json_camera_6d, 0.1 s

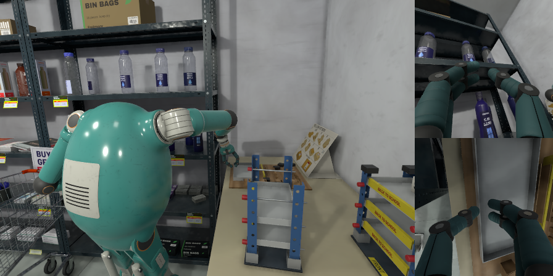R 164 170 1460, 37 86 36, 93 -33 -19, 13, tips 0 -15 146, 12 14 147, -12 14 147. L -426 -39 1288, 42 -89 15, 85 33 -41, 13, tips 0 15 145, 12 -15 146, -12 -15 146. Base. Camera 539, -3 -98 -21
{"right": {"position": [0.164, 0.170, 1.460], "rotation": [0.044, -0.401, 0.915, 0.926, -0.326, -0.187], "gripper": 0.013, "thumb": [0.000, -0.015, 0.146], "index": [0.012, 0.014, 0.147], "middle": [-0.012, 0.014, 0.147]}, "left": {"position": [-0.426, -0.039, 1.288], "rotation": [-0.318, -0.301, -0.899, 0.850, 0.330, -0.411], "gripper": 0.013, "thumb": [0.000, 0.015, 0.145], "index": [0.012, -0.015, 0.146], "middle": [-0.012, -0.015, 0.146]}, "base": [0.000, 0.000, 0.000]}

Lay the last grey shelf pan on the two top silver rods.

{"right": {"position": [0.165, 0.182, 1.461], "rotation": [0.044, -0.401, 0.915, 0.927, -0.326, -0.188], "gripper": 0.013, "thumb": [0.000, -0.016, 0.146], "index": [0.012, 0.015, 0.147], "middle": [-0.012, 0.015, 0.147]}, "left": {"position": [-0.426, -0.039, 1.288], "rotation": [-0.318, -0.301, -0.899, 0.850, 0.330, -0.411], "gripper": 0.013, "thumb": [0.000, 0.015, 0.145], "index": [0.012, -0.015, 0.146], "middle": [-0.012, -0.015, 0.146]}, "base": [0.000, 0.000, 0.000]}
